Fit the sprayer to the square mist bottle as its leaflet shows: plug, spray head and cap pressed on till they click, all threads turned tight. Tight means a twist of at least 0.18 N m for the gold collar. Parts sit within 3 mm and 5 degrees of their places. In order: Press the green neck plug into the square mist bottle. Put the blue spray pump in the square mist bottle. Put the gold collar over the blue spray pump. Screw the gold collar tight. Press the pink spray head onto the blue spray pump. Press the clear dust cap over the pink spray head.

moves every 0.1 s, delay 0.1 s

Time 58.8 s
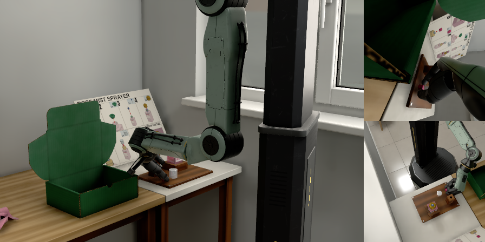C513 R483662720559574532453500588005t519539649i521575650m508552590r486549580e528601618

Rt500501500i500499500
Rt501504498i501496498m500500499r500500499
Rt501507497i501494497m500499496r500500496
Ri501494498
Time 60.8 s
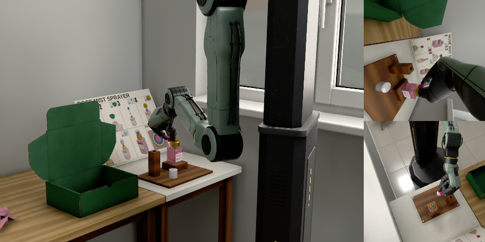C513 R489628740533575557414499551002t520542648i521572650m508553578r486551569e527601617

R509494531
R506498523501500500500
R504501514
R502501507
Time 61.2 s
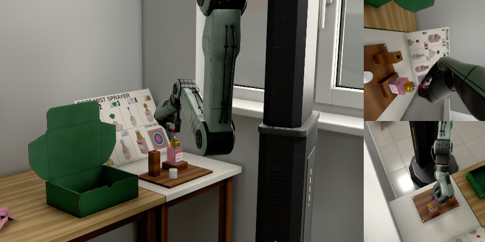C513 R493625754532575559412499548002t520542648i521572650m508553578r486551569e523601629

R501501503
R500501501
hold
hold
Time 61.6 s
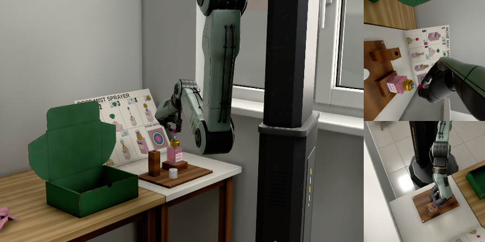C513 R493625756532574559412499548002t520542648i521572650m508553578r486551569e523601630

R500504500
R499507500
R499509500
R499509500
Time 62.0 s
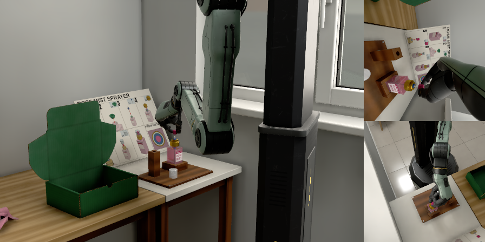C513 R493627756532574559412499548002t520542648i521572650m508553578r486551569e523601630

R500508499
R500504499
R500502500
hold
